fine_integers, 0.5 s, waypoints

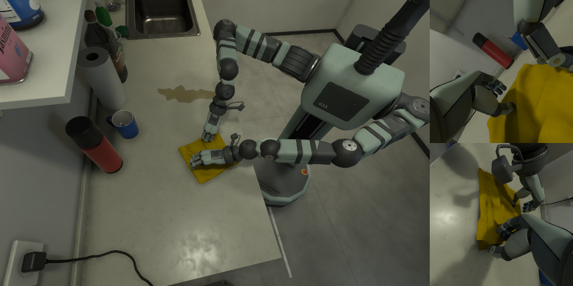R 422 -359 17, -4 -19 -98, 96 27 -9, 30, tips 13 18 104, 17 61 105, 3 61 105, -11 61 102. L 560 -323 24, 34 -38 -86, -56 65 -51, 29, tips 13 -19 105, 17 -61 106, 3 -61 105, -11 -61 102. Camera 822 -136 755, -44 -22 -87, -55 83 7
42233,-35926,1704,18233,24417,-2754,2987,1258,1837,10416,1748,6104,10509,331,6063,10497,-1052,6134,10241,55965,-32281,2405,-10007,26815,-7276,2934,1267,-1898,10452,1746,-6087,10558,316,-6096,10526,-1078,-6146,10194

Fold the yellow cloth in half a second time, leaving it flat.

40965,-36159,1535,18236,24455,-2842,2977,1273,1818,10418,1763,6094,10524,334,6023,10491,-1055,6122,10241,55965,-32313,2223,-10001,26825,-7253,3634,1269,-1161,10462,1744,-6092,10557,318,-6100,10522,-1076,-6151,10191
